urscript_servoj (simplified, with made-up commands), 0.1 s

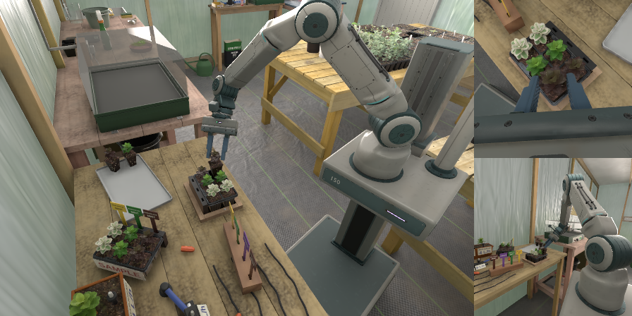R joints 46 39 -19 103 60 64 43, 434 -361 124, 52 37 -77, 58 -81 0, 36. Torso joints 533. Camera 861 200 682, -53 -57 -63, -74 67 1
servoj([0.7965, 0.6812, -0.3290, 1.7919, 1.0417, 1.1180, 0.7586])
rq_move(171)
set_torso([0.533])

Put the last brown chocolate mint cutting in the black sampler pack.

servoj([0.7976, 0.7387, -0.3306, 1.7923, 1.0839, 1.1041, 0.7063])
rq_move(176)
